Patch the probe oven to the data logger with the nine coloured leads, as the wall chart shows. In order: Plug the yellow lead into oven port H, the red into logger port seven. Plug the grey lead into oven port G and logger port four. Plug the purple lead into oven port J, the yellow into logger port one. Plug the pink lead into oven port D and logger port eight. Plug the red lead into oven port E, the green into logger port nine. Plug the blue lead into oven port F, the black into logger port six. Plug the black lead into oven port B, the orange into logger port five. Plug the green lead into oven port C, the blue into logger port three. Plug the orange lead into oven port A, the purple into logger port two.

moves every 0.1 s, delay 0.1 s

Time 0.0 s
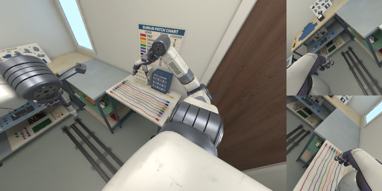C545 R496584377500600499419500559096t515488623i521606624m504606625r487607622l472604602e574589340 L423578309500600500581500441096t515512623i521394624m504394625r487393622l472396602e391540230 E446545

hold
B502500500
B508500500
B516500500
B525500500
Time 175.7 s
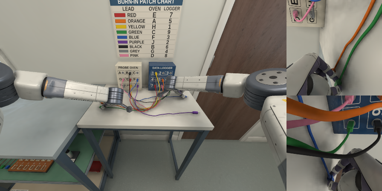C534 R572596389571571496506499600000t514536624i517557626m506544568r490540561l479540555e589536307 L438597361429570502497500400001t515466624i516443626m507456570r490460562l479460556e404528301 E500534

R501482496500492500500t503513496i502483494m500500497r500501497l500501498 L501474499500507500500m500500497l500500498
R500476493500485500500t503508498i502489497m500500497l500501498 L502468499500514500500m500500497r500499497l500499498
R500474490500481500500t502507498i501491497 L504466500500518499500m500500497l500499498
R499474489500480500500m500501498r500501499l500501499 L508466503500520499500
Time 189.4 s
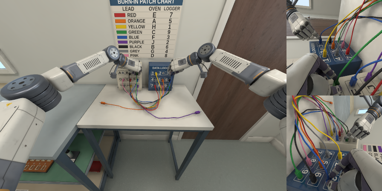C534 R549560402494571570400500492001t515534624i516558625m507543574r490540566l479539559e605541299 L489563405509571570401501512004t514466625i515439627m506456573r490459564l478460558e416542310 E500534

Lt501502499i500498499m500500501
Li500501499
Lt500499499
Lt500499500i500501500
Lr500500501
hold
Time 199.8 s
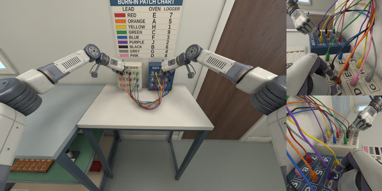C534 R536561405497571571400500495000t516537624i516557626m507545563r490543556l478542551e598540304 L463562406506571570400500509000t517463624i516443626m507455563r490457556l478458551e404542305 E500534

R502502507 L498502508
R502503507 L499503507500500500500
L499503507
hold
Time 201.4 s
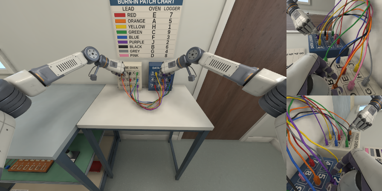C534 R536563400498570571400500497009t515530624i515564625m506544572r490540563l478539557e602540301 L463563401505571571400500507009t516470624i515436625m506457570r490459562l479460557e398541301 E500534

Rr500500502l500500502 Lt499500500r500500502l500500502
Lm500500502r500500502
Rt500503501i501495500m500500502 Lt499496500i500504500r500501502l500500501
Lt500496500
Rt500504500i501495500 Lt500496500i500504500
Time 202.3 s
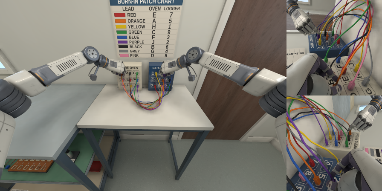C534 R536562400498571571400500497000t515536624i516556625m506544574r490540566l478539560e602540301 L463563401505571571400500507000t515464624i516443625m506456574r490460566l479461560e398541301 E500534

Rt500508498i501492498m500500498r500500498l501500498 Lt502481493i503518492l501500497
Rt501513495i502487495m500500497r500500497l500500497 Lt501487495i502512495m500500497r500500497
Rt501515494i502486494l501500497 Lm500500497r500500497l501499498
Rt501512496i502489496m500500497r500500497l501500497 Lt501489496i502511496m500500497l501499498
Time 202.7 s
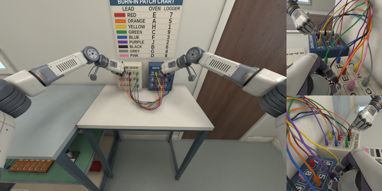C534 R536563400498571571400500497000t516538624i516554625m506544572r490540564l479539557e602540301 L463563401505571571400500507000t515461623i516446625m506456571r490460563l479461557e398541301 E500534

Rt501510497i502491497m500500497r500500497 Li502510496m500500497r500500497l500500498
R500499501t500509497i501492497m500500497l500500498 L500500501t501489496m500500497l500500498
R500499503t500508498i501493498m500500497r500501497l500500498 L500500503t501490497m500500497r500499497l500500498
R501499505500499500500t500506498i501494498m500500497l500501498 L499499505500501500500m500500497l500499498
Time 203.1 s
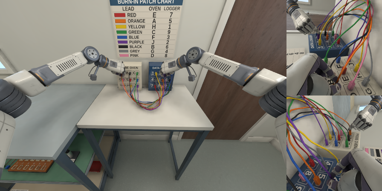C534 R536562400498571571400500497000t516538624i517554625m506544568r490540560l479539554e602540301 L463563401505571571400500507000t515461623i517446625m506456567r490460560l479460554e398541302 E500534

R501500508i501495499 L498499507
R502501510500499500500t499504499i500496499m500500499r499502499l500501500 L498500509500502500500i501509497m500499498r500499498l500499498
R502502512500499500500t499503499i500497499m500500501r499501501l500501501 L498502511m500499498
R503503513500498500500t498502500i500497499m500500503r500500502l500500502 L498503513500501500500t500491497r499499499l500499499
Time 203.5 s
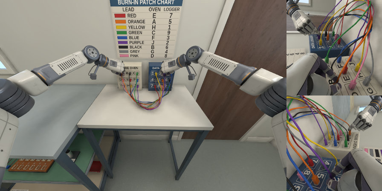C534 R536562402497571571400500495000t517538624i517555626m506544565r490541558l479540552e601540303 L463562403507571570400500509000t516461624i517446625m506455564r490459557l478459552e400542304 E500534

R503503515t497501500m500500504r500499503l500499502 L498503515500501500500r499498499
R503504516500499500500t497501500i500498499r500499503l500499503 L498504516501501500500t498493498i501509497
R504504518m500500503 L497504518501501500500
R504505517501500500500t496501500r500500502l501500502 L496505518
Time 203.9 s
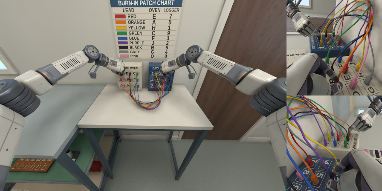C534 R536561404495571570400500492000t519538624i517556626m506544569r490541561l478540555e598542306 L463562405509571570401500512000t520460623i517444625m506455563r490457556l478458551e402543306 E500534

R503504514501500500500r500500502 Lt496494498
R501505509t496504499i501492498r500500501 Lt495495499i500506498m500500501r500500501
Ri501493498 Lm500501502l501501501
Rt499503499 Lr500501501
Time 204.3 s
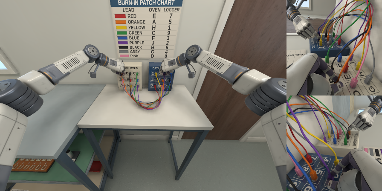C534 R536561406494571571400500492001t517536625i516559626m506544571r490541563l479540557e596542306 L463562405510571570401501513000t521461624i517444625m506455563r490457556l478458551e404543307 E500534

R502504505i501494499 L497504512
R501502502i501495499e503495497 L499502505t494496498r500500501l500500501
R501500498m500500501 L501501499i500506498e493495496
R500500497r500500501 L501500497t495497499m500500501r500500501
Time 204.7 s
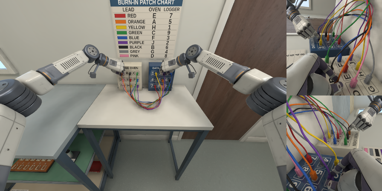C534 R536561405494571571400500492001t517535625i516559627m506544571r490541563l479540557e597542305 L463562404509571570401500513000t520461624i516444625m506456565r490458557l478459552e403543305 E500534

R501500497t499503499l500500501 L501499497t496495498i501506498
Lt497493498i501508498
R501499498m500500501 Lm500500499r500500499l500500499
Rt500502499
Lt498494498i501506498
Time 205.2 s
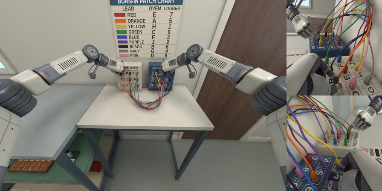C534 R536561404494571570400500492001t515535625i516559627m506544572r490541564l479540558e598540303 L463562403509571570401500512000t518462624i516445625m507456565r490458558l478459552e401542303 E500534

Lt498495499i501504499m500500501l501500501
Rt500501500i500497499 Lt498496499i501503499r500500501
Rt500500501i500501500 Lt498500499i500499499m500501503r500501504l501502502
Rt500498500i500502500 Lt498505500i499495500m500501507l501502505
Rt500496500i500504500 Lt498506500i499493500r500501507l500501504
Rt500496499i499505499 Lt498506500m500500505r500501505l500500503
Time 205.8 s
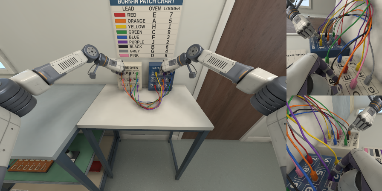C534 R536561404494571570400500492004t515534625i516561627m506544572r490541564l479540558e598540303 L463562403509570570401500512001t516465624i516442625m507457570r490459561l479461556e401542303 E500534

Rt500498500i499503499m500500501r500500501l500500501 L500501500t499503500r500501503l500500502
Ri500500499 Lt499501500m500500502r500500502
Rm500500501r500500502 Lr500500501l500500502
R500496495 L499496495
